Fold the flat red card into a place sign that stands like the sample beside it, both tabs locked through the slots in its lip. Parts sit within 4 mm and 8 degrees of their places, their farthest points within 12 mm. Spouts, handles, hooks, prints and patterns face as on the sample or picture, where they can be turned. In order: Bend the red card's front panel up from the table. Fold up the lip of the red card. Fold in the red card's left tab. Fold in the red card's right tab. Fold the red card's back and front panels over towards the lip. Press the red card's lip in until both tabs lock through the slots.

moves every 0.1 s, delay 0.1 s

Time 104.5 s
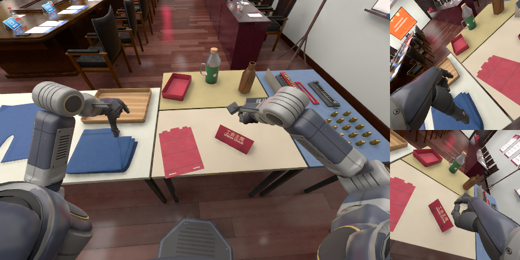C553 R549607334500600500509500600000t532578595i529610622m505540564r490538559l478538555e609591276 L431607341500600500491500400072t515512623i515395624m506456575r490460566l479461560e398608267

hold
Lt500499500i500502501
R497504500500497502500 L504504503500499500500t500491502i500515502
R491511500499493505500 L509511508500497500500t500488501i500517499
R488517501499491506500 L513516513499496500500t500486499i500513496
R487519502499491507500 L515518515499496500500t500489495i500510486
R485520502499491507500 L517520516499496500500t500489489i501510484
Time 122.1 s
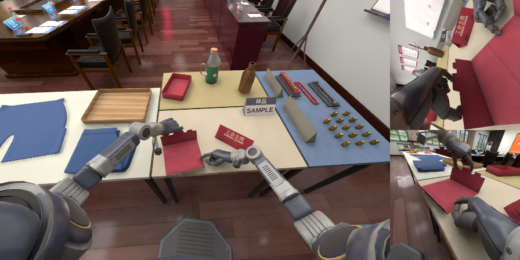C553 R521679326452583472434487574000t532578595i529609622m505540564r490538559l478538555e587624252 L473660368496589545409515462043t511493619i515413622m506457575r490460566l478461559e407613274

Lt501498500
hold
Lt501498500
hold
Ri492482504
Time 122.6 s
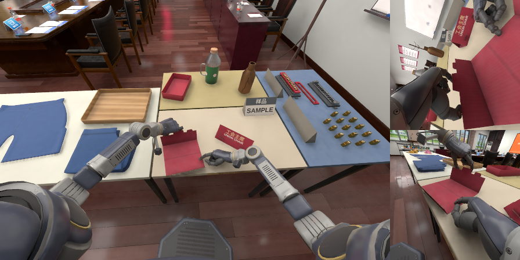C553 R521679326452583472434487574000t532578595i529609622m505540564r490538559l478538554e587624252 L472660368496589545409515462041t511491619i515413622m506457575r490460566l478461559e407613274

Rl499500501
hold
Lt501500500
Ri492482504
Rl501500500 Lt501501500
Rr500499499
hold
Ri492483504
L499500502498502502500
L499499504495504504500
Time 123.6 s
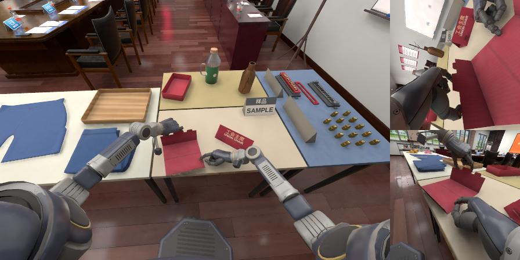C553 R521679326452583472434487574000t532578595i529610621m505540564r490537558l478538554e587624252 L472660368496590544408514463041t510491619i515413622m506457575r490460566l478461559e407613274

L499498506494505505500
L498499507493506505500
L497505517493508501500t504502501
L497513531494510496500t504503501
L505513532494512491500
